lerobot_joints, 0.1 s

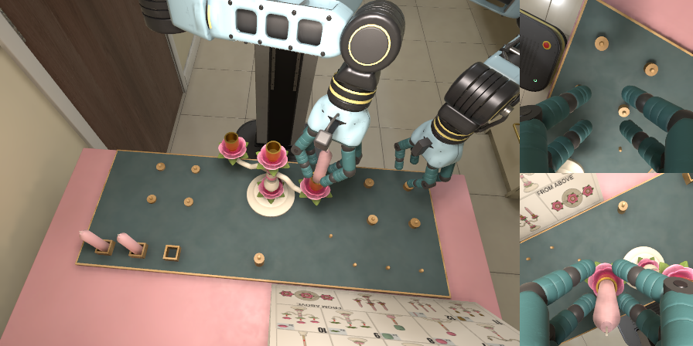R joints 101 -5 -88 68 -99 97 6, 518 68 244, 28 -13 -95, -42 -91 0, 14, tips 18 -17 130, 19 13 129, -19 18 130, -19 -18 131. L joints 81 65 -81 111 87 -92 -108, 446 275 143, 0 0 -100, 90 45 0, 26, tips 19 21 131, 19 -21 131, -19 -21 131, -19 21 131. Torso joints 684. Base. Camera 783 -6 696, -48 -5 -87, -9 100 -1
{"right_j1.pos": 100.6, "right_j2.pos": -4.6, "right_j3.pos": -88.0, "right_j4.pos": 67.7, "right_j5.pos": -98.8, "right_j6.pos": 97.0, "right_j7.pos": 5.7, "right_grip.pos": 12, "right_thumb_x.pos": 18.4, "right_thumb_y.pos": -17.2, "right_thumb_z.pos": 130.2, "right_index_x.pos": 18.6, "right_index_y.pos": 12.8, "right_index_z.pos": 129.4, "right_middle_x.pos": -18.6, "right_middle_y.pos": 17.7, "right_middle_z.pos": 130.5, "right_ring_x.pos": -18.6, "right_ring_y.pos": -17.5, "right_ring_z.pos": 130.7, "left_j1.pos": 81.0, "left_j2.pos": 64.8, "left_j3.pos": -80.9, "left_j4.pos": 111.2, "left_j5.pos": 86.5, "left_j6.pos": -92.2, "left_j7.pos": -107.6, "left_grip.pos": 23, "left_thumb_x.pos": 18.6, "left_thumb_y.pos": 21.0, "left_thumb_z.pos": 131.3, "left_index_x.pos": 18.6, "left_index_y.pos": -21.1, "left_index_z.pos": 130.9, "left_middle_x.pos": -18.6, "left_middle_y.pos": -21.5, "left_middle_z.pos": 131.4, "left_ring_x.pos": -18.6, "left_ring_y.pos": 21.0, "left_ring_z.pos": 130.9, "t1.pos": 684.0, "forward.pos": 0.0, "left.pos": 0.0, "turn_left.pos": 0.0}

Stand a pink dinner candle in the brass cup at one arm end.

{"right_j1.pos": 100.7, "right_j2.pos": -4.6, "right_j3.pos": -87.9, "right_j4.pos": 67.6, "right_j5.pos": -98.8, "right_j6.pos": 97.1, "right_j7.pos": 5.6, "right_grip.pos": 34, "right_thumb_x.pos": 18.4, "right_thumb_y.pos": -27.1, "right_thumb_z.pos": 131.6, "right_index_x.pos": 18.6, "right_index_y.pos": 27.1, "right_index_z.pos": 131.4, "right_middle_x.pos": -18.6, "right_middle_y.pos": 27.9, "right_middle_z.pos": 131.4, "right_ring_x.pos": -18.6, "right_ring_y.pos": -28.8, "right_ring_z.pos": 131.2, "left_j1.pos": 81.0, "left_j2.pos": 64.8, "left_j3.pos": -80.9, "left_j4.pos": 111.2, "left_j5.pos": 86.5, "left_j6.pos": -92.2, "left_j7.pos": -107.6, "left_grip.pos": 23, "left_thumb_x.pos": 18.6, "left_thumb_y.pos": 21.5, "left_thumb_z.pos": 131.4, "left_index_x.pos": 18.6, "left_index_y.pos": -21.4, "left_index_z.pos": 130.9, "left_middle_x.pos": -18.6, "left_middle_y.pos": -21.6, "left_middle_z.pos": 131.2, "left_ring_x.pos": -18.6, "left_ring_y.pos": 20.8, "left_ring_z.pos": 131.2, "t1.pos": 684.0, "forward.pos": 0.1, "left.pos": -0.1, "turn_left.pos": 0.0}
